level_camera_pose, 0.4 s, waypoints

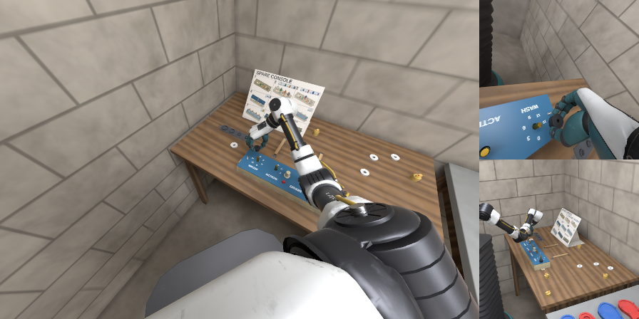R 84 566 508, 1 100 0, -99 1 -13, 22, tips 15 27 125, 24 63 126, 6 63 126, -10 43 56, -22 42 51. Base. Head -25 52. Camera 704, 0 79 61, 100 0 0
R521642377501600500401501487022t500500500i500500500m500500500r500500500l500500500 B500500500 E500500

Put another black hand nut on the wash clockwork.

R522642377500600500401500487007t501515496i499492498m500493497l501499501 B504515521 E501500
